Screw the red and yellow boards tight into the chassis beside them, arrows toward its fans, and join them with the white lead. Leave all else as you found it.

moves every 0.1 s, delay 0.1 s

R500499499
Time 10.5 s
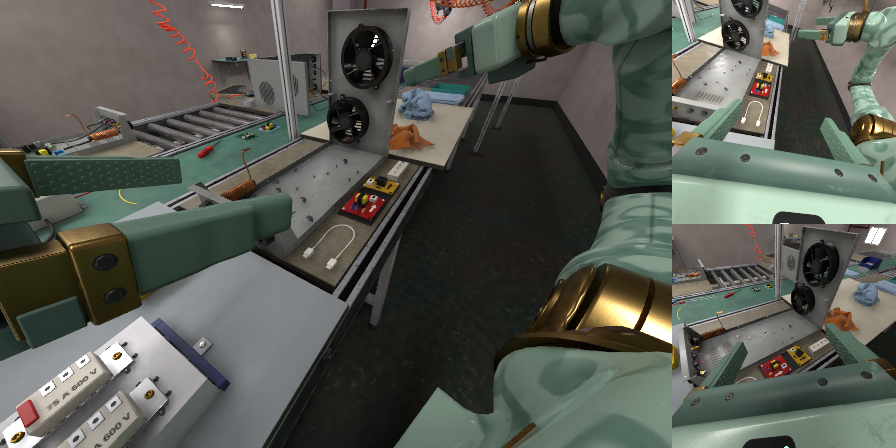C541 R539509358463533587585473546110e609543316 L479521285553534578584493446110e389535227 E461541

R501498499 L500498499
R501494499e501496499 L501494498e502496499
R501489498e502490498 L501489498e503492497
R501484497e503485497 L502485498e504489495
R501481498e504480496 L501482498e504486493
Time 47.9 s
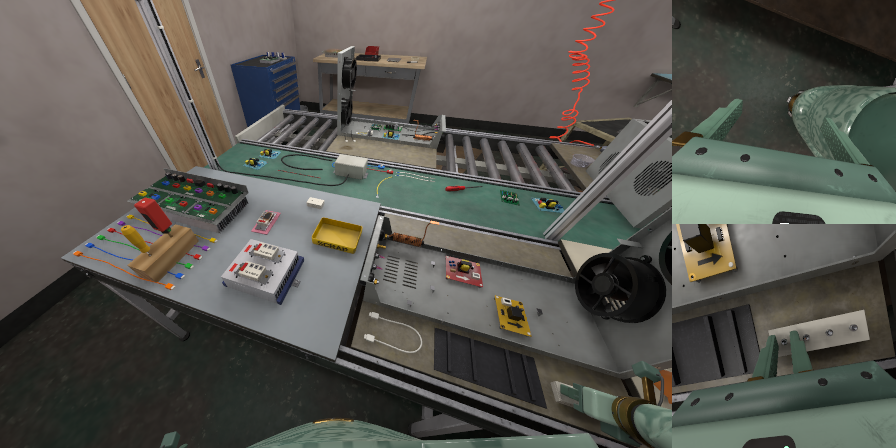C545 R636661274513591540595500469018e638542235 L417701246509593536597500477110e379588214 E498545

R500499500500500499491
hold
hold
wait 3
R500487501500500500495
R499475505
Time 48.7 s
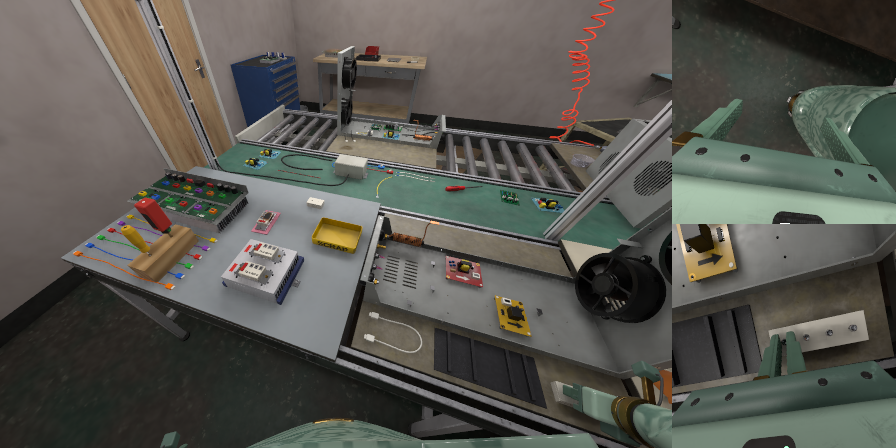C545 R636661274514591540595500469009e638542235 L417701246509593536597500477110e379588214 E498545

R497475519
R494482535
R492491547
R492497552
R492500553
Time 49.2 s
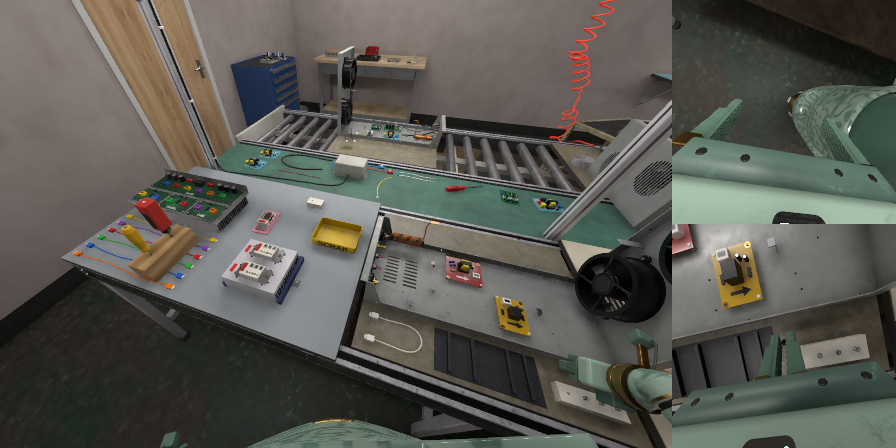C545 R634651288514591540595500469008e638537235 L417701246509593536597500477110e380588214 E498545

R491500553
R491499553500500500500
R492499553
R492500553e492527526
R491500553500500500500
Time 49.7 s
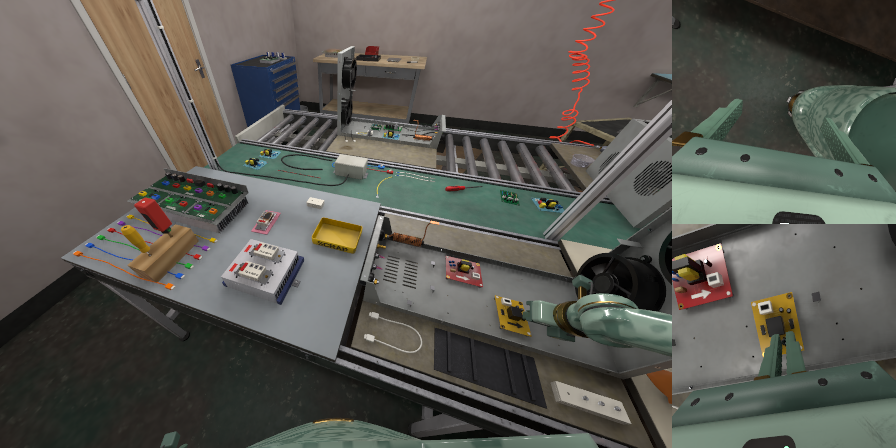C545 R630652317513591540595500469008e637551245 L417701246509593536597500477110e379588214 E498545

R492499554
R492500553
R492500553
R492501551
R493506545
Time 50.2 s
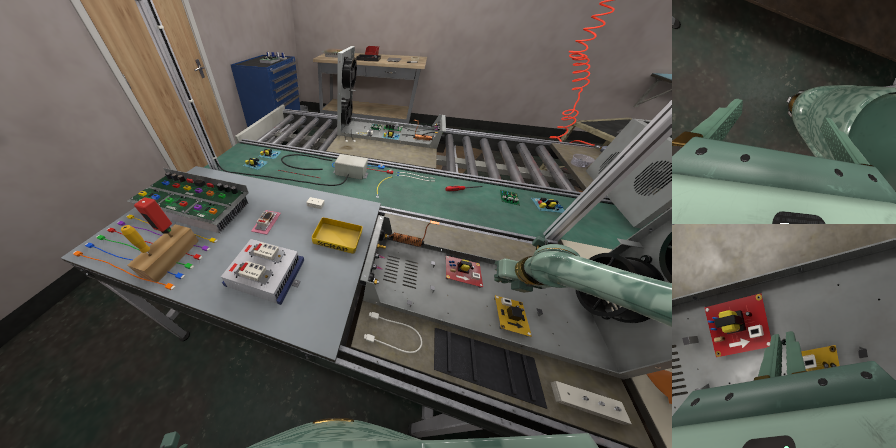C545 R626652346513591540595500469008e628564263 L417701246509593536597500477110e379588214 E498545

R495512536
R498513520
R500510506
R501506499
hold
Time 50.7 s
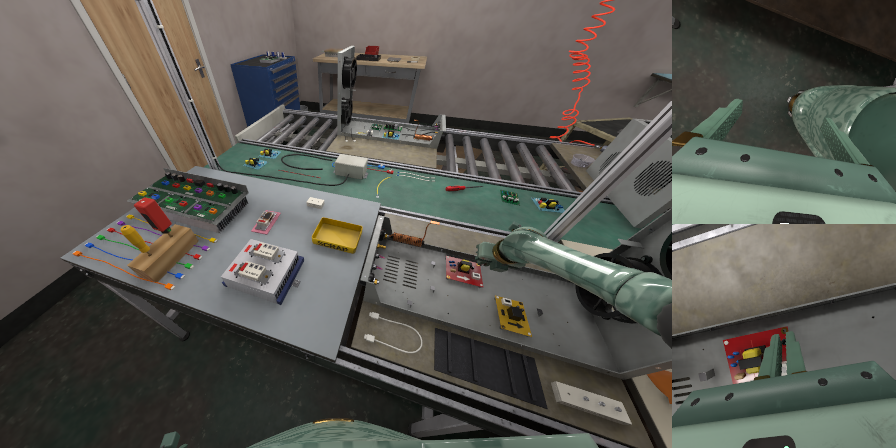C545 R623657361514591540595500469008e618572275 L417701246509593536597500477110e379588214 E498545

hold
hold
hold
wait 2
R502501505
R504503510
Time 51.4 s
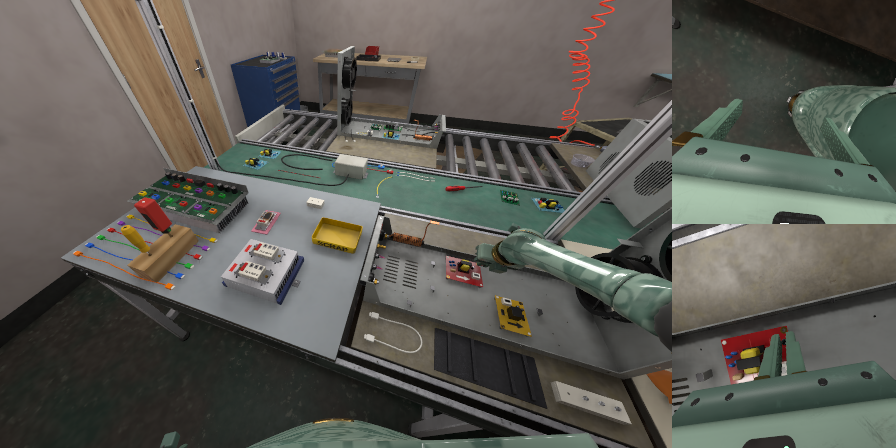C545 R624658362514591540595499469008e617573276 L417701246509593536597500477110e379588214 E498545

R503505510
R502505506
R501505502
R501504500
R500504500
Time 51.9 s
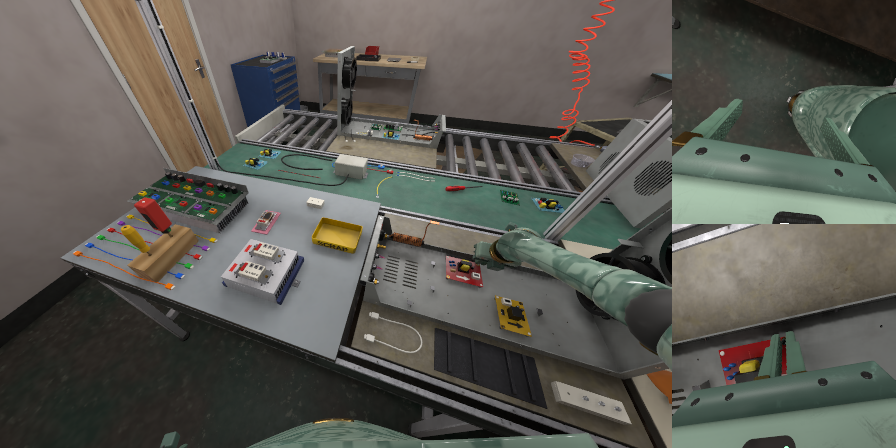C545 R625660365514591540595499469008e613575279 L417701246509593536597500477110e379588214 E498545

R500504500
hold
hold
hold
R499500500
R499497500
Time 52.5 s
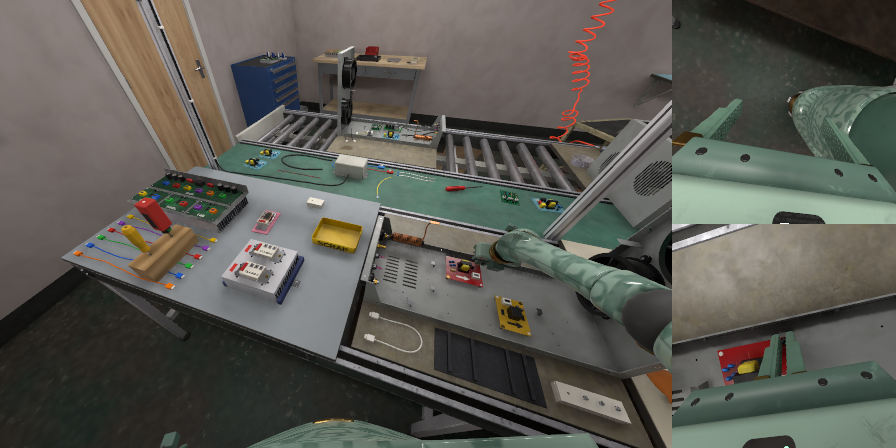C545 R625660365514591540595499469008e612576280 L417701247509593536597500477110e380588214 E498545

R499498500
R500500500
R500503499
R499504500
hold
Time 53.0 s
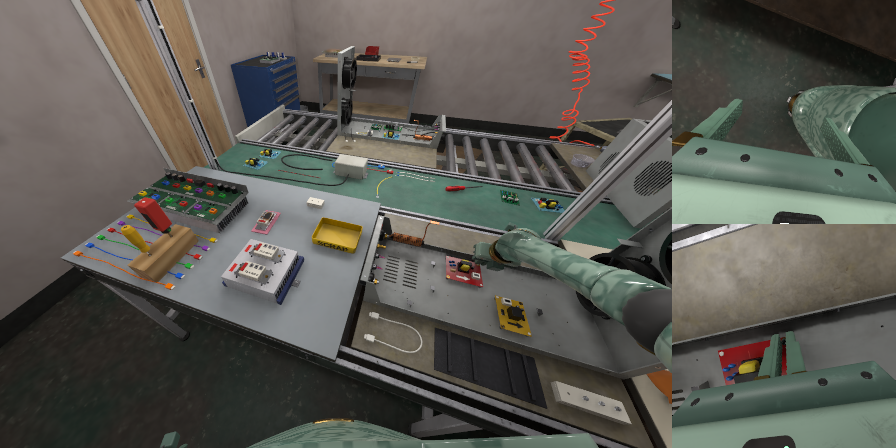C545 R624661365514591540595500469008e612576280 L417701246509593536597500477110e379588214 E498545

R500501500
hold
hold
hold
R500500500500500500510
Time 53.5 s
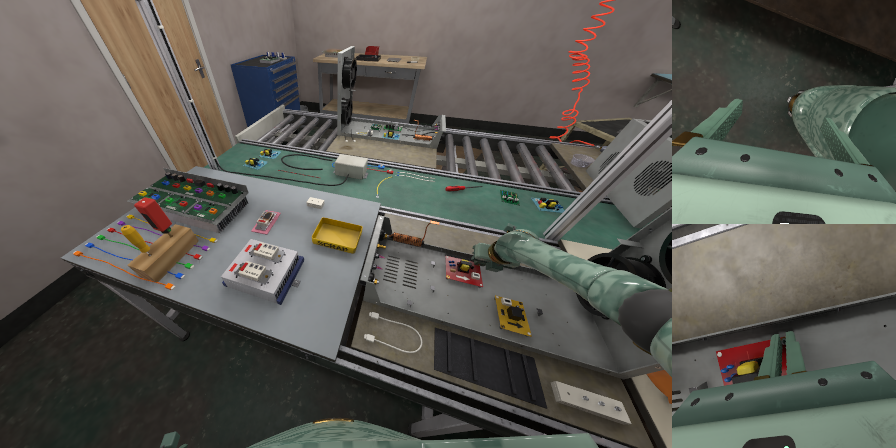C545 R624661365514591540595499469008e612576280 L417701246509593536597500477110e379588214 E498545

hold
hold
hold
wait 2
R501484497
R502470492
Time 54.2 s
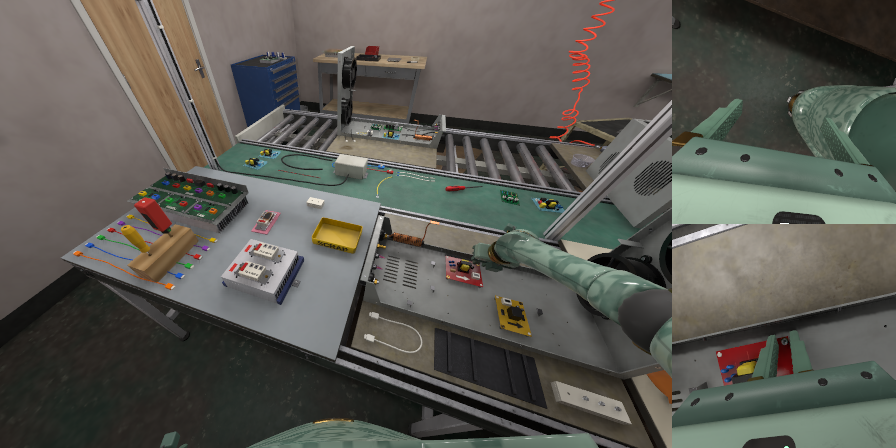C545 R624661365514591540595499469018e612576280 L417701246509593536597500477110e379588214 E498545

R506474474
R509486456
R511494446
R511498444
R511500444
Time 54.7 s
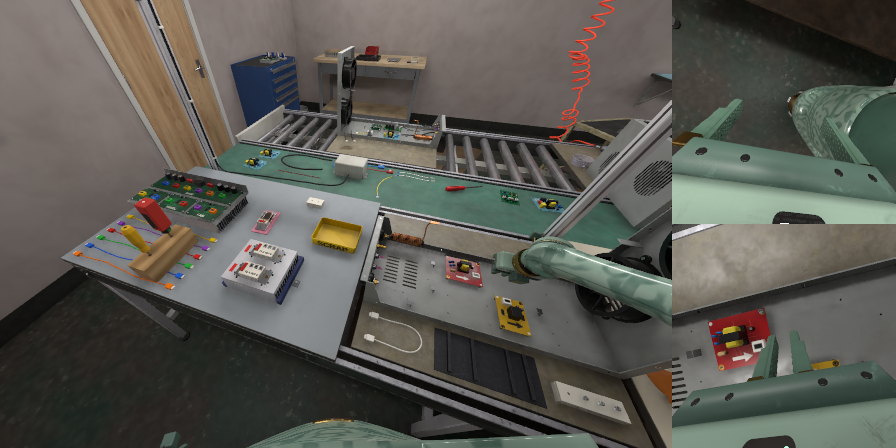C545 R628651346514590540595499468018e627566264 L417701246509593536597500477110e379588214 E498545

R511500444
R512500443
R512500443
R511500444
R511500444
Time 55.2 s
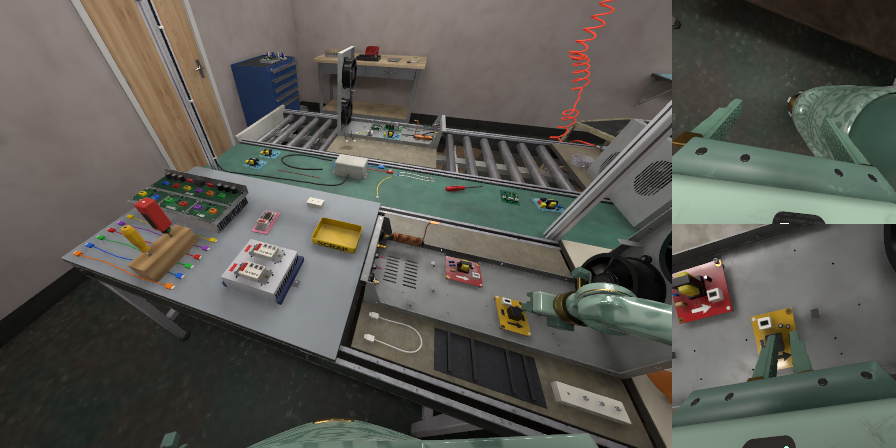C545 R635651316514590540595499469018e636551246 L417701246509593536597500477110e379588214 E498545

R511500444
R512500444
R512500445
R512500446e500482477
R510503450e499492475
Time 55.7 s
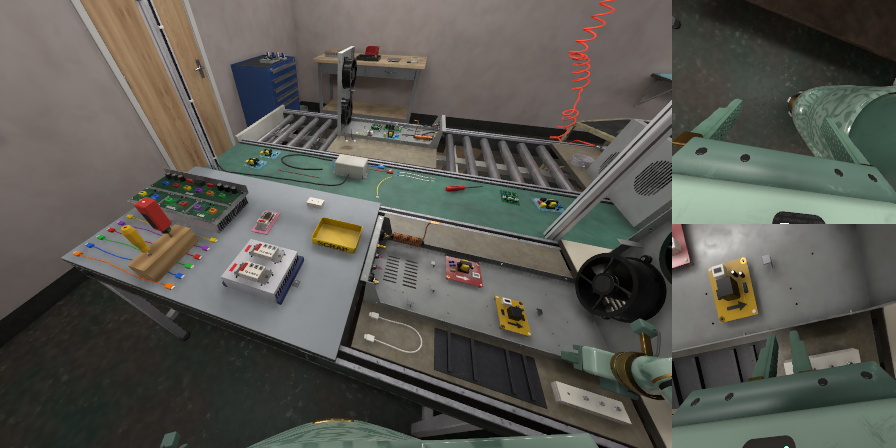C545 R641651286513591540595500469018e638536235 L417701246509593536597500477110e379588214 E498545

R509506457e499497480
R505510473e499504488
R502509491e500508497
R500507499e501506503
hold
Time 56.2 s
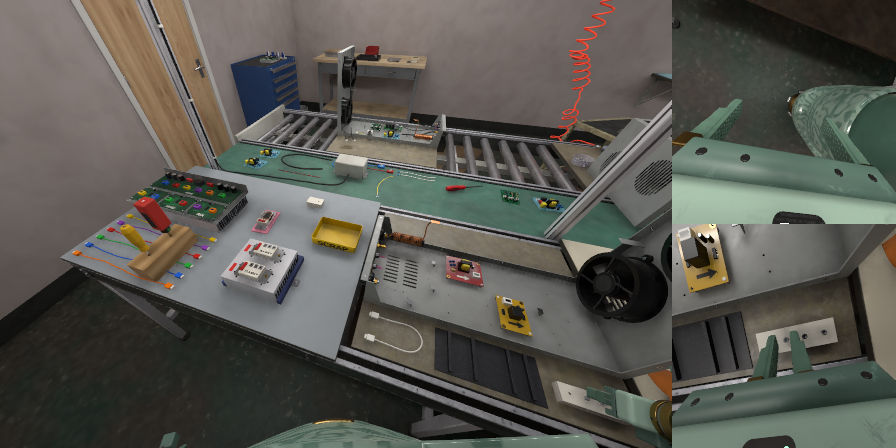C545 R644655272513591540595500469018e638536227 L417701246509593536597500477110e380588214 E498545

hold
hold
hold
R499507500
R499514499
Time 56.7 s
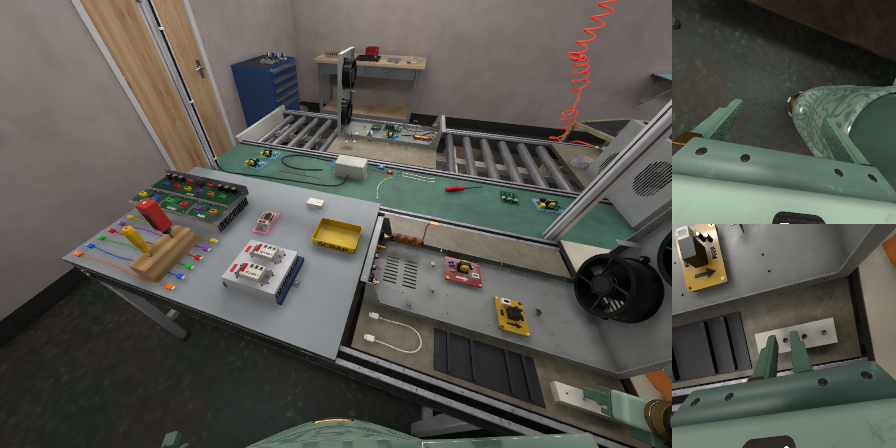C545 R644656272513591540595500469018e638537228 L417702247509593536597500477110e380589214 E498545

R500514500
R500510500
R500507500
R500505499
hold
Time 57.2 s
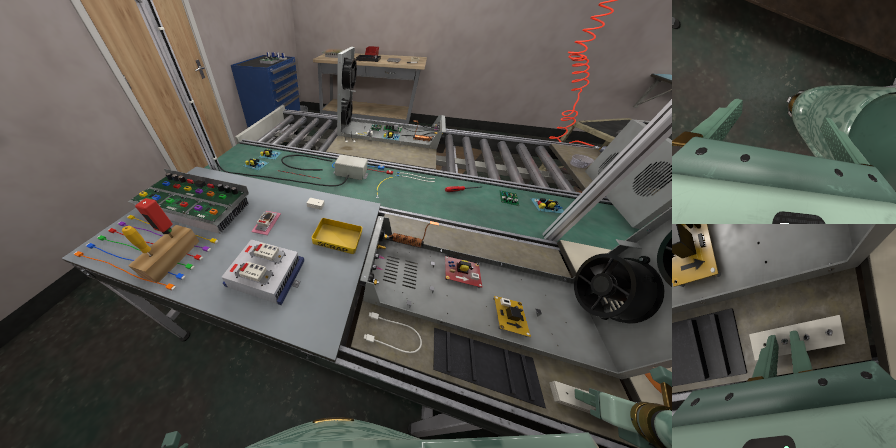C545 R644662272513591540595500469018e638542232 L417702247509593536597500477110e380588214 E498545

R500501500
hold
hold
R500500500500500500491
hold
hold
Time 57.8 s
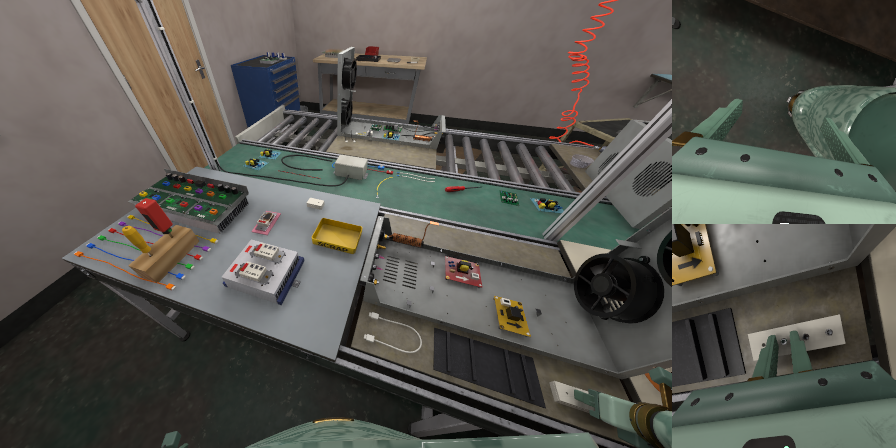C545 R644663272513591540595500469017e638542233 L417702247509593536597500477110e380588214 E498545

hold
hold
hold
R499486501500500500495
R499474505
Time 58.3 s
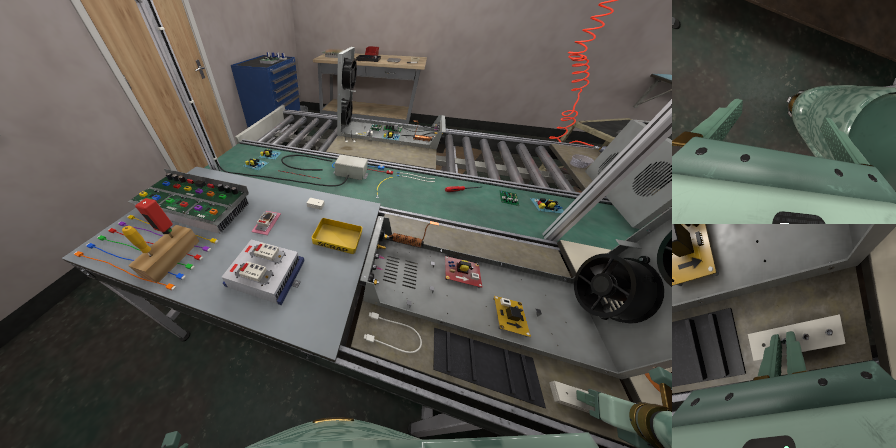C545 R643661272513591540595500469009e638541231 L417702247509593536597500477110e380588214 E498545

R499474519
R497481537
R496491549
R496498554
R496500556
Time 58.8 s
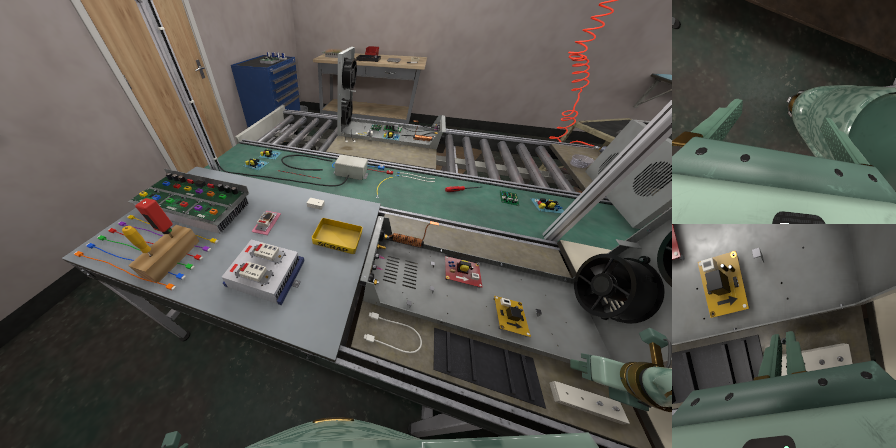C545 R642653288513591540595500469008e638537233 L417702247509593536597500477110e380588214 E498545

R496499556
R495499556
R495500554
R496506548e493533519
R497511538e492531518
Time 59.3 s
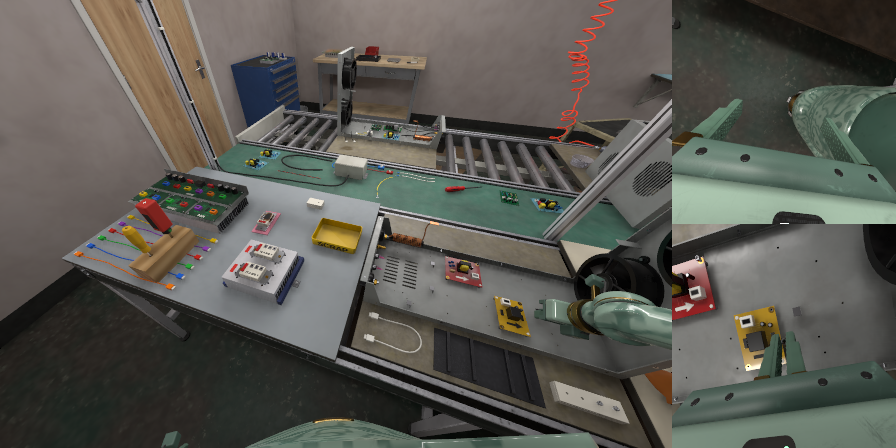C545 R640653318513591540595500469008e637550244 L417702247509593536597500477110e380588214 E498545

R499513521500500500500
R500509508
R500505500
hold
hold
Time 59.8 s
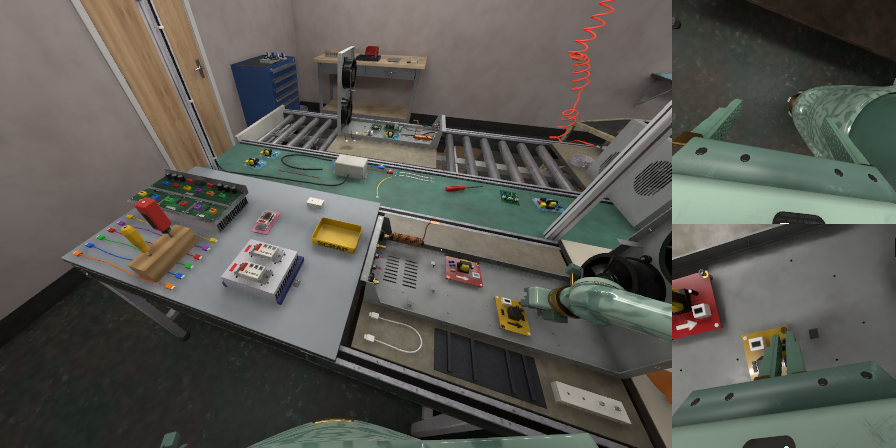C545 R639657326513591540595500469008e634559250 L417701246509593536597500477110e379588214 E498545

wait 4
R503502506
R505503510
R503505509
R502505505
R501505502
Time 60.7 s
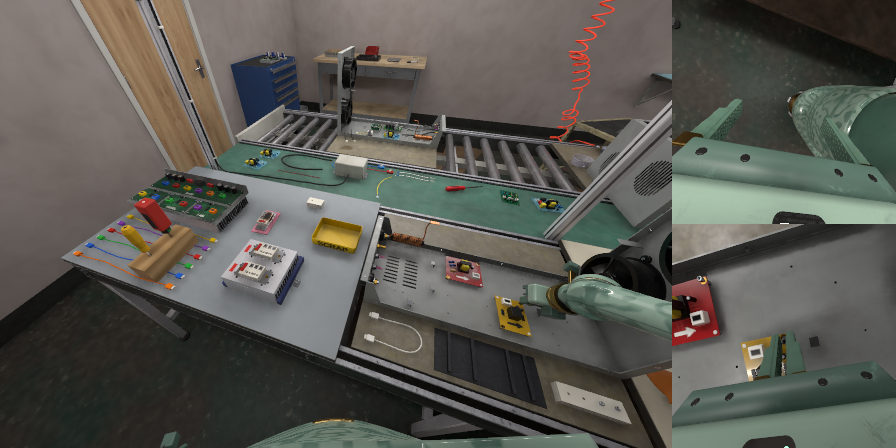C545 R641659328513591540595500469008e633561252 L417701246509593536597500477110e379588214 E498545

R501504501
R500504500
R499504500
hold
hold
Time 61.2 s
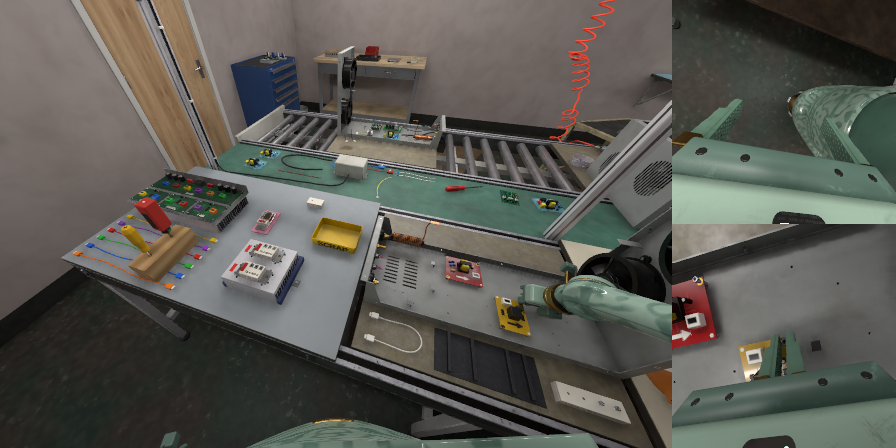C545 R641661329514591540595499469008e632563253 L417701247509593536597500477110e380588214 E498545

hold
R499500499
R499497499
R500498500
R500500500
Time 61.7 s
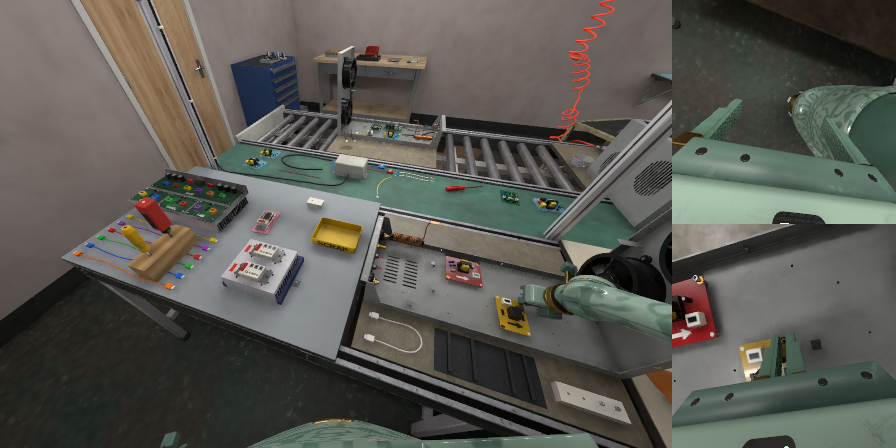C545 R641660329513591540595500469008e632562252 L417701246509593536597500477110e379588214 E498545

R500503500
R500504500
hold
hold
hold
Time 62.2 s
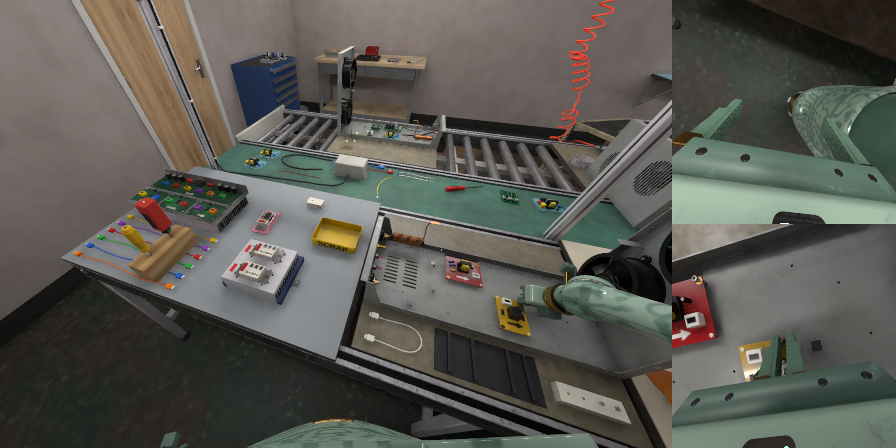C545 R641661329513591540595500469008e632563253 L417701246509593536597500477110e380588214 E498545

R500502499
R500503499
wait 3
R499499499
R499496499
R500496500
R500500500
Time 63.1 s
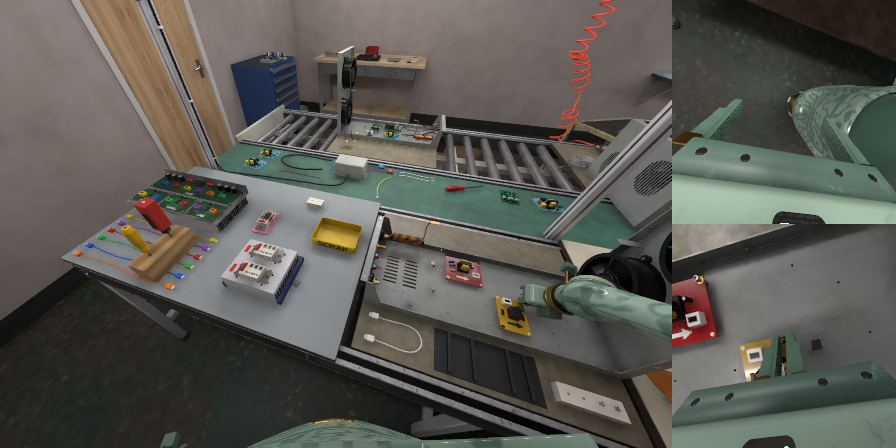C545 R641660329513591540595500469008e632563252 L417701246509593536597500477110e379588214 E498545

R500503500
R500504500
hold
hold
hold
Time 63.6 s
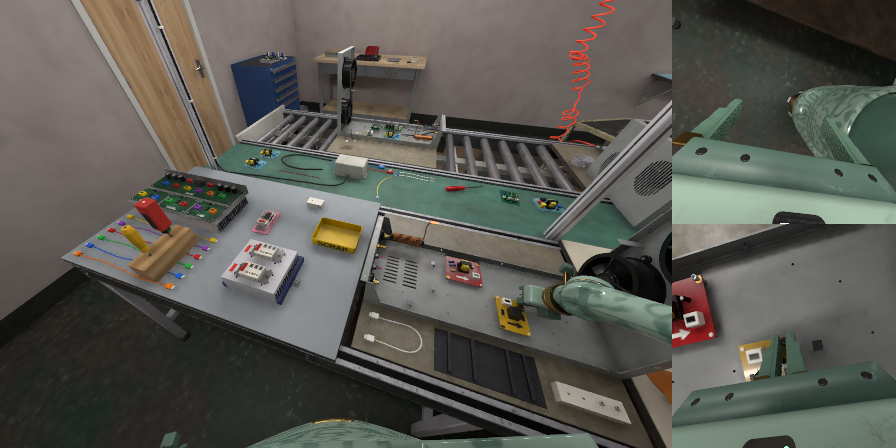C545 R641661329513591540595500469008e632563253 L417701246509593536597500477110e380588214 E498545

hold
hold
R500500500500500500510
hold
hold
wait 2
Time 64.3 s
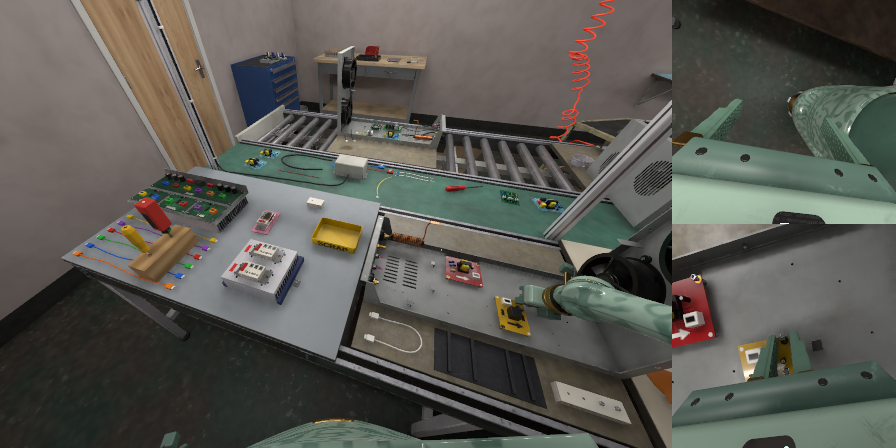C545 R641662329513591540595500469018e632563253 L417701246509593536597500477110e379588214 E498545

hold
R500492500499499500500
R500485500497498501500
R500489502492494501500
R500497503486489502500
R499500505482487503500
R498500505481486503500
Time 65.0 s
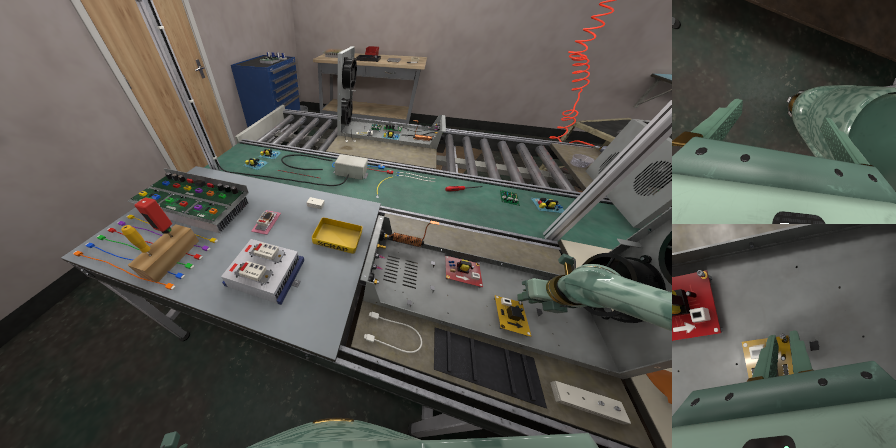C545 R641658330509595530597498478018e632562256 L417701247509593536597500477110e380588214 E498545

R498500504482486503500
R499500503484488503500
R500499502489492502500
R500499501494496500500
hold
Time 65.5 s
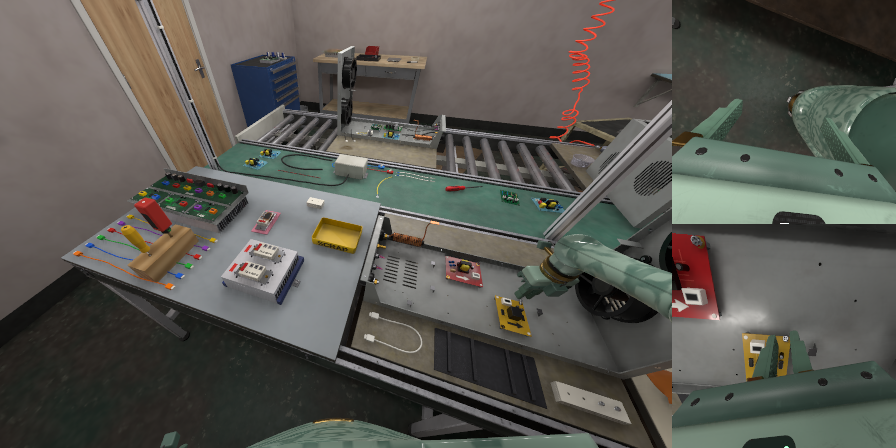C545 R640658332499600501600501500018e623569269 L417701246509593536597500477110e380588214 E498545

R500500499499500500500
hold
hold
hold
hold
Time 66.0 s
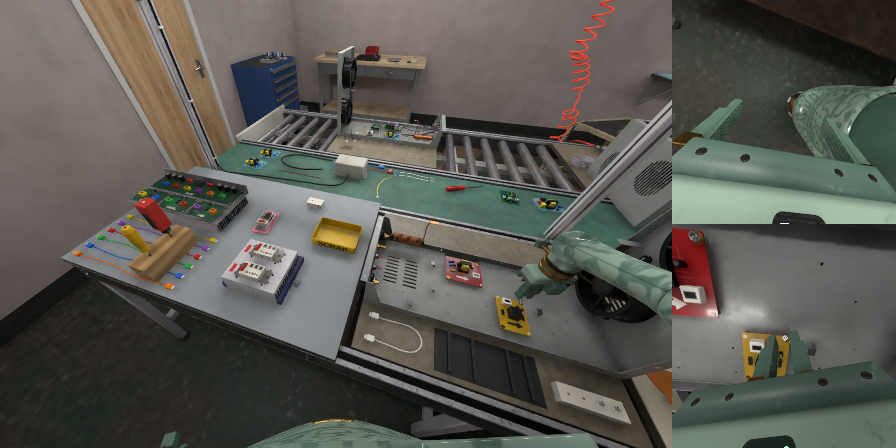C545 R640658332500600499600500501018e622569271 L417701246509593536597500477110e379588214 E498545

hold
R500505499
R500511498
R500511499
R500507500
R500503500
hold
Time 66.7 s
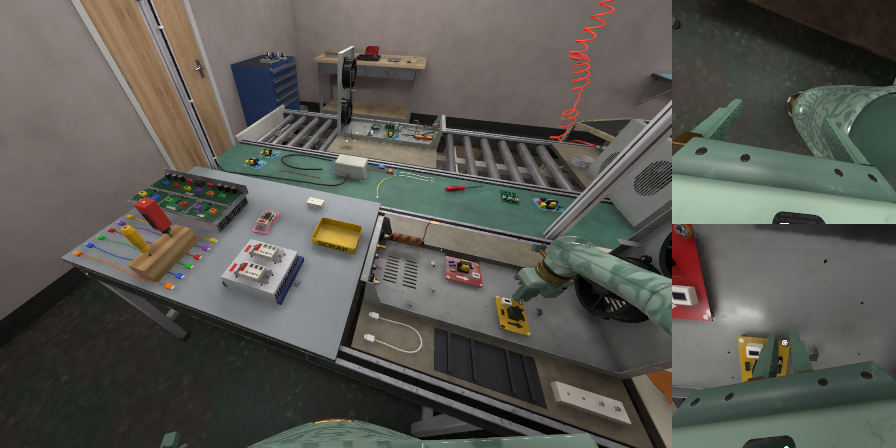C545 R640662331499600499600501501018e620572272 L417701246509593536597500477110e379588214 E498545

hold
hold
hold
R500500500500500499491
hold
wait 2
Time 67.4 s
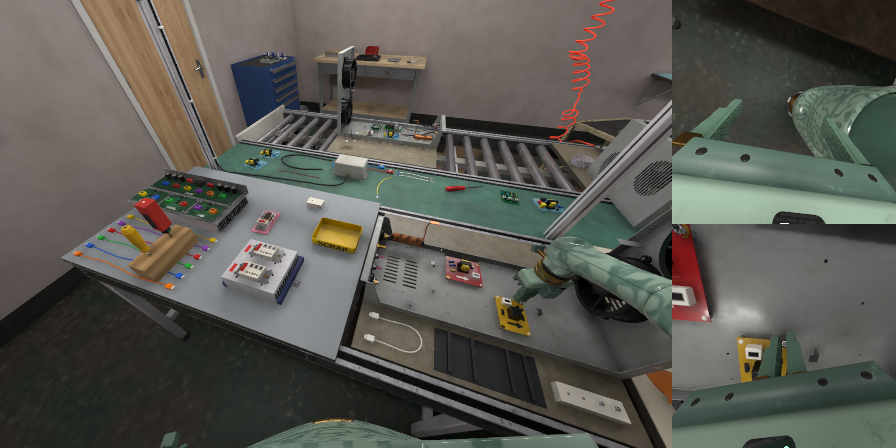C545 R640662331500600499600500501009e620572272 L417701246509593536597500477110e380588214 E498545

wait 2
R500497502501500500495
R500495503
R500495502505502499500
R500495500511505497500
R501495496517507496500
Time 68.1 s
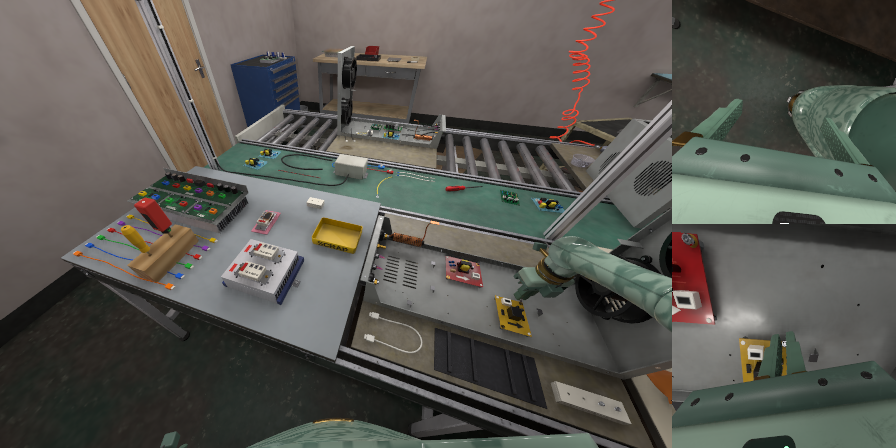C545 R641660332503600507600497497008e624569267 L417701246509593536597500477110e380588214 E498545

R501495494520508496500
R501494494521509496500
R501495494522509496500
R500497494521508497500
R500497493520507499500
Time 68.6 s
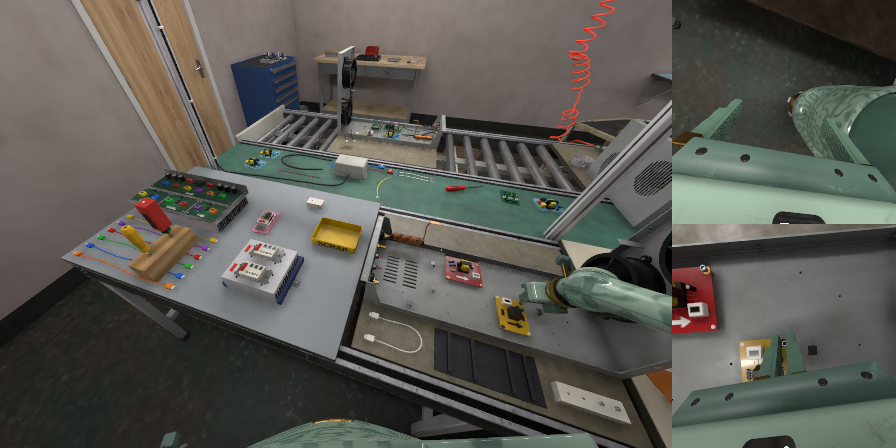C545 R641658329515589542598494480008e633561251 L417701246509593536597500477110e380588214 E498545

R500497493520507499500e504503477
R500497494519507499500e501511474
R500498496515505499500
R501498498510503499500
R501499499
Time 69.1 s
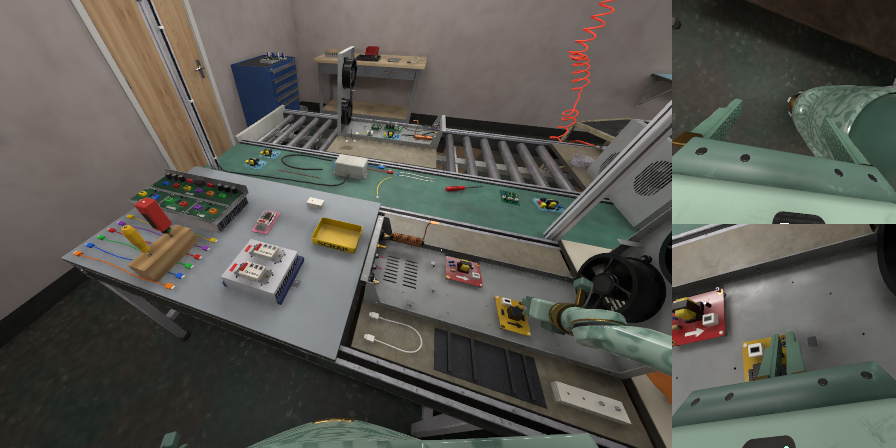C545 R641657326520575563595500470008e634563242 L417701246509593536597500477110e379588214 E498545

R501499500502501499500
R501499500
hold
hold
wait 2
R499502507
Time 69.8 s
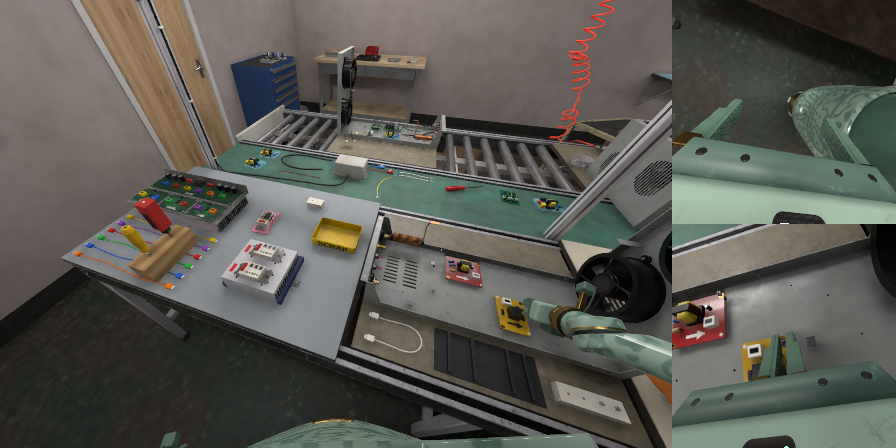C545 R641657326522572565595500469008e634565240 L417701246509593536597500477110e379588214 E498545

R499505512
R499507510
R500507504
R500506501
R500505500
